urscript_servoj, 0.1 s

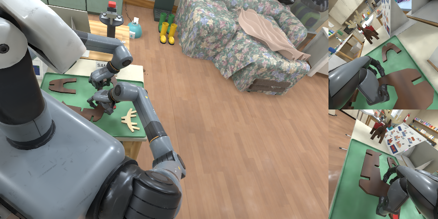R joints 38 10 -50 74 -120 61 137, 425 179 65, 0 1 -100, -1 100 1, 20, tips 16 20 108, 26 73 108, 6 40 68, -13 38 63. L joints 64 44 -81 55 -101 101 -17, 539 281 60, 0 -2 -100, 76 -65 2, 7, tips 17 -26 108, 25 -61 110, 6 -40 68, -13 -38 63. Torso joints 707. Base. Camera -33 -210 872, 63 14 -77, 48 -84 24
servoj([0.6691, 0.1679, -0.8802, 1.2950, -2.0944, 1.0653, 2.3865]) # right
rq_move(201) # right
set_thumb([0.016, 0.020, 0.108]) # right
set_index([0.026, 0.073, 0.108]) # right
set_middle([0.006, 0.040, 0.068]) # right
set_ring([-0.013, 0.038, 0.063]) # right
servoj([1.1185, 0.7693, -1.4224, 0.9591, -1.7554, 1.7659, -0.2912]) # left
rq_move(235) # left
set_thumb([0.017, -0.026, 0.108]) # left
set_index([0.025, -0.061, 0.110]) # left
set_middle([0.006, -0.040, 0.068]) # left
set_ring([-0.013, -0.038, 0.063]) # left
set_torso([0.707])
set_base([0.000, 0.000, 0.0000])

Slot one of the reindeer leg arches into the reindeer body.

servoj([0.6670, 0.1847, -0.8477, 1.3181, -2.0274, 1.0793, 2.3224]) # right
rq_move(240) # right
set_thumb([0.019, 0.036, 0.103]) # right
set_index([0.025, 0.057, 0.102]) # right
set_middle([0.006, 0.040, 0.069]) # right
servoj([1.0977, 0.8631, -1.3944, 1.0469, -1.7245, 1.7309, -0.3462]) # left
rq_move(255) # left
set_thumb([0.019, -0.039, 0.102]) # left
set_index([0.024, -0.043, 0.098]) # left
set_base([0.000, 0.000, 0.0003])
